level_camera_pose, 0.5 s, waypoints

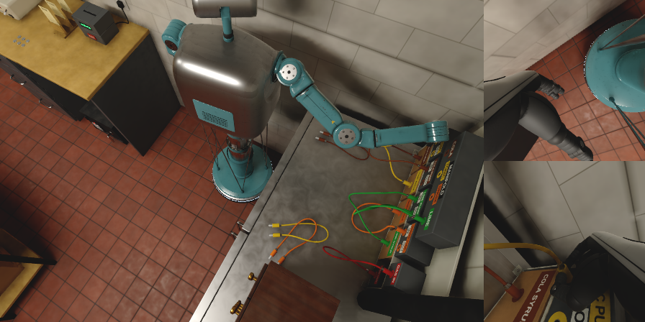R 711 1065 519, 31 93 -19, 53 0 85, 2, tips 20 35 105, 18 60 109, 6 45 62. L -261 1624 961, -27 66 -70, -12 -75 -65, 96, tips 15 12 123, 21 -106 124, 4 -106 125. Base. Camera 2282, -4 92 39, 100 5 0
R678766380531593481553500585002t500500500i500500500m500500500 L435906490473566430488425435096t500500500i500500500m500500500 B500500500

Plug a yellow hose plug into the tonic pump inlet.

R678766379531593481554499584009t501494500i500505499
